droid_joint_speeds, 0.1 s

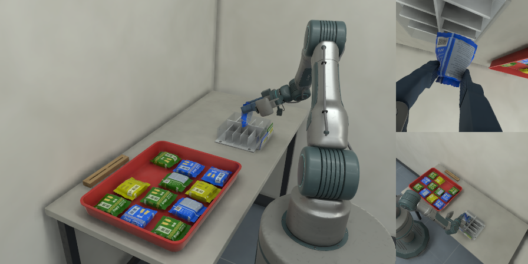R joints 66 45 94 77 60 -128, 484 -500 172, 84 17 -51, -17 98 6, 46. Torso joints 170. Base. Camera -74 763 770, 47 -75 -46, -84 -54 2

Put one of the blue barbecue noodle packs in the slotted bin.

[-0.17, 0.18, -0.21, 0.15, -0.03, -0.07, 0.49, 0.000, 0.000, 0.000, 0.00]
